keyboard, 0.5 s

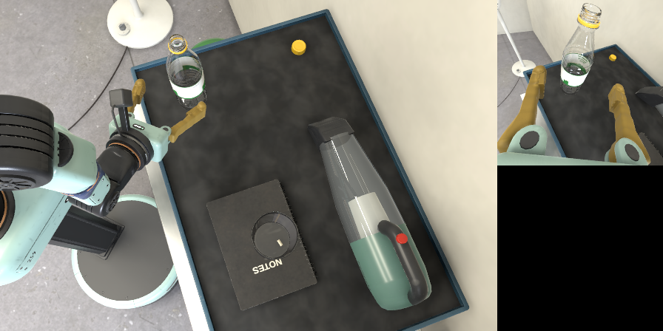R -131 645 304, 33 44 83, 93 0 -37, 100. Camera 1750, 1 96 28, 100 -1 0

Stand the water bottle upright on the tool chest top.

esc
